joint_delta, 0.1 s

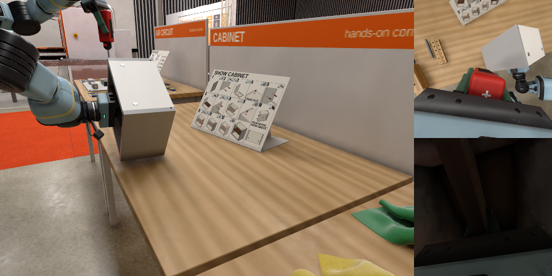R joints 71 6 -113 71 -25 -77 -116, 600 -21 933, 100 -1 -2, -1 53 -85, 16. L joints 87 30 -52 84 70 -101 14, 569 187 1185, 31 -18 -93, -51 -86 -1, 42. Torso joints 519. Base. Camera 387 -910 1139, 45 83 -33, 88 -48 1

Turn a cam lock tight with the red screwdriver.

R484514538515466502624484 L497500499501500500501490 T501 B500500500
